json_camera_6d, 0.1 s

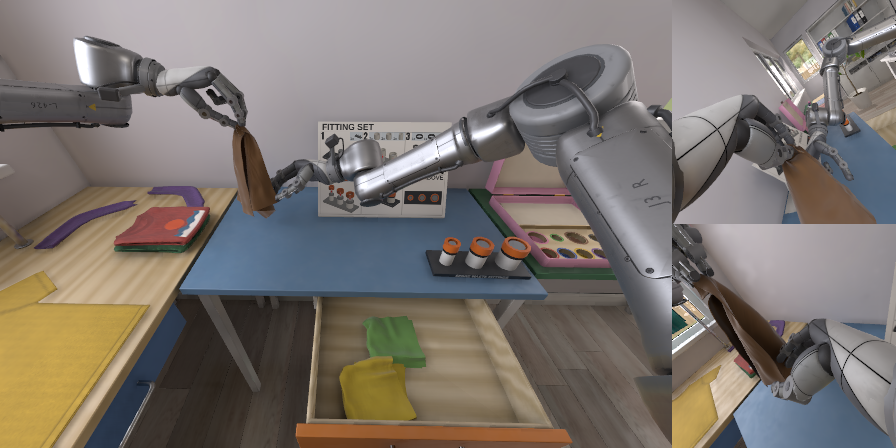R -148 -82 625, -78 63 -4, -45 -51 73, 31, tips 15 27 134, 26 74 135, 7 74 135, -11 43 71. L -214 -220 533, 57 58 59, -81 54 25, 0, tips 18 -45 133, 26 -60 135, 7 -59 134, -11 -47 60. Base. Head 0 38. Camera 1256, 0 -78 -62
{"right": {"position": [-0.148, -0.082, 0.625], "rotation": [-0.443, -0.587, -0.677, -0.447, -0.510, 0.735], "gripper": 0.031, "thumb": [0.015, 0.027, 0.134], "index": [0.026, 0.074, 0.135], "middle": [0.007, 0.074, 0.135], "ring": [-0.011, 0.043, 0.071]}, "left": {"position": [-0.214, -0.220, 0.533], "rotation": [0.174, 0.611, -0.772, -0.805, 0.540, 0.246], "gripper": 0.000, "thumb": [0.018, -0.045, 0.133], "index": [0.026, -0.060, 0.135], "middle": [0.007, -0.059, 0.134], "ring": [-0.011, -0.047, 0.060]}, "base": [0.000, 0.000, 0.000], "head": [0.001, 0.663]}

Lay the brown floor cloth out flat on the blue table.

{"right": {"position": [-0.158, -0.074, 0.624], "rotation": [-0.442, -0.588, -0.677, -0.447, -0.510, 0.735], "gripper": 0.031, "thumb": [0.015, 0.027, 0.134], "index": [0.026, 0.074, 0.135], "middle": [0.007, 0.074, 0.135], "ring": [-0.011, 0.043, 0.071]}, "left": {"position": [-0.214, -0.220, 0.533], "rotation": [0.174, 0.611, -0.772, -0.805, 0.539, 0.246], "gripper": 0.000, "thumb": [0.018, -0.053, 0.130], "index": [0.025, -0.055, 0.133], "middle": [0.007, -0.056, 0.133], "ring": [-0.011, -0.047, 0.060]}, "base": [0.000, 0.000, 0.000], "head": [0.000, 0.664]}
